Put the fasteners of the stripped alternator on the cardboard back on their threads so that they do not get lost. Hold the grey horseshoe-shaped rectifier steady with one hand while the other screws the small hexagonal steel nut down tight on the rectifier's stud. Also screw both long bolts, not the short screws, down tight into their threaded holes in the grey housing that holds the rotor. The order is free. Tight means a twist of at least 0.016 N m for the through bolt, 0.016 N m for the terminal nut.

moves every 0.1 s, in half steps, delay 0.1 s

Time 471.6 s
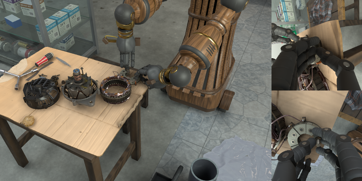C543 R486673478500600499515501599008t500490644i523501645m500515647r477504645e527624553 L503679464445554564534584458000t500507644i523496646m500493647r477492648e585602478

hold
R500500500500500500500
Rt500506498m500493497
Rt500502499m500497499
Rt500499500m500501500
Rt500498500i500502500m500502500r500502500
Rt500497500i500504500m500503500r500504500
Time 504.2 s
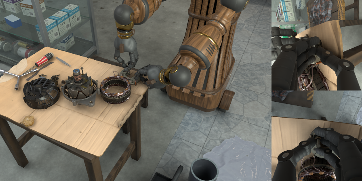C543 R486674478500600500594500466008t500490645i523505645m500515647r477503645e527624553 L503679463445554564534584458000t500507644i523496646m500493647r477492648e585602478

R502500501500598500500
R502500501500598500500
R502500501500598500500
R501500498500600500500
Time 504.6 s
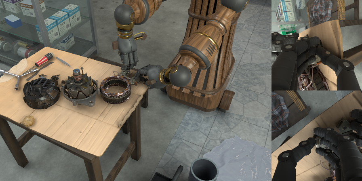C543 R486674479500600500545500411008t500489645i523504645m500515647r477503645e527624554 L503679463445554564534584458000t500507644i523496646m500493647r477492647e585602478

R501500498500600500500
R501500498498598499500
R501500498498598499500
R501500498500598500500
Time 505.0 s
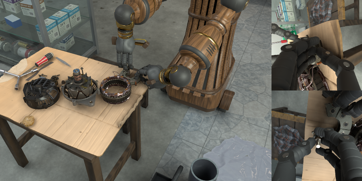C543 R486674479500600500470500404008t500489645i523504645m500515647r477503645e527624554 L503679463445554564534584458000t500507644i523496646m500493647r477492647e586602478

R501500498500598500500
R501500498500598500500
R501500498500598500500
R499500497500598500500
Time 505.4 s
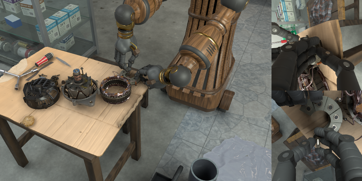C543 R487674478500600500413500451008t500489645i523504645m500515647r477503645e527624553 L503679463445554564534584458000t500507644i523496646m500493647r477492647e586602478

R498500499500598500500
R498500499500598500500
R498500499500600500500
R498500499500600500500
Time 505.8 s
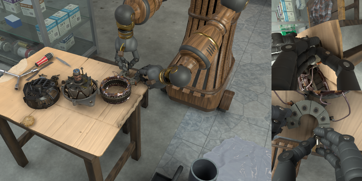C543 R487674478500600500403500524008t500490645i523504645m500515647r477503645e527624553 L503679463445554564534584458000t500507644i523496646m500493647r477492647e586602478

R498500499500598500500
R497500501500598500500
R497500501500598500500
R497500501500598500500
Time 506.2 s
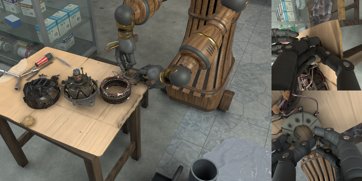C543 R486674478500600499446500584008t500489645i523504645m500515647r477503645e527624553 L503679463445554564534584458000t500507644i523496646m500493647r477492648e585602478

R499500502500598500500
R499500502500592500500
R499500502501556498500
R500500500501518498500
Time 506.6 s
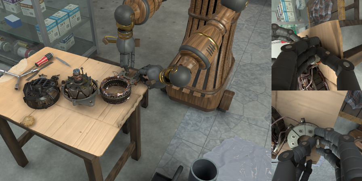C543 R486674478500600499517501599008t500490645i523504645m500515647r477503645e527624553 L503679463445554564534584458000t500507644i523496646m500493647r477492648e585602478

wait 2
R500500500500500500500t500505498m500494498r500499500
Rt500502499m500498499
Rt500499500i500501500m500501500r500501500
Rt500498500i500503500m500502500r500503500
Rt500497500i500504500m500503500r500505500
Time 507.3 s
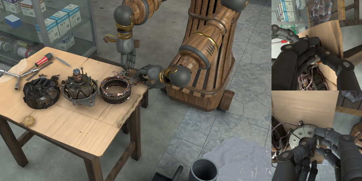C543 R486674478500600500525500597010t500488645i523505645m500517647r477503645e526624553 L503679464445554564534584458000t500507644i523496646m500493647r477492648e585602478

Rt500496500i500505500m500504500r500505500
Rt500492500i500510501m500506500r500512501
Ri500510502m500502500r500511502
Rm500499500r500509502
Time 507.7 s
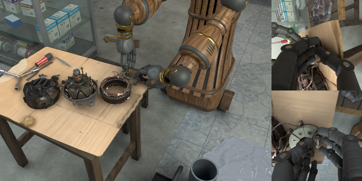C543 R486674478500600500525500597021t500483645i523513645m500521647r477512645e527624553 L503679463445554564534584458000t500507644i523496646m500493647r477492648e585602478

Ri500504501r500505501
R500500500500494500500i500502500
R502500501500458500500
R502500501500420500500i500501500
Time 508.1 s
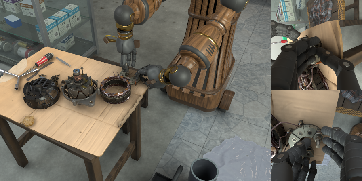C543 R486674478500600500519500598022t500480645i523518646m500520647r477519647e527624553 L503679463445554564534584458000t500507644i523496646m500493647r477492648e585602478

R502498501500404500500
R502498501499402502500
R502500501499402502500
R502500501500402500500
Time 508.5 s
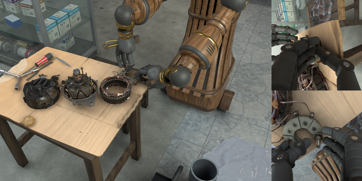C543 R486674478500600500449500586022t500480645i523519646m500520647r477519647e527624553 L503679463445554564534584458000t500507644i523496646m500493647r477492648e585602478

R502500501502402501500
R500500500500402500500
R499500502500402500500
R499500502500402500500
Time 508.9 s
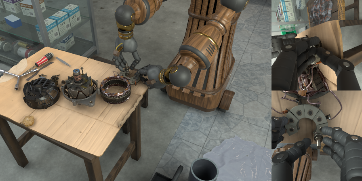C543 R487674478500600500404500527022t500480645i523519646m500520647r477519647e527624553 L503679463445554564534584458000t500507644i523496646m500493647r477492648e585602478

R501500503500402500500
R501500503500402500500
R499500502500402500500
R499500502500400500500
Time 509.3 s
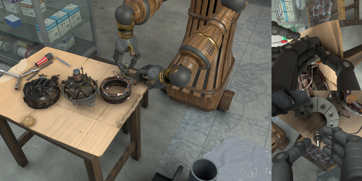C543 R487674478500600500411500454022t500480645i523519646m500520647r477519647e527624554 L503679463445554564534584458000t500507644i523496646m500493647r477492648e585602478

R499500502500400500500
R500500500500402500500
R500498500500402500500
R498498499500402500500
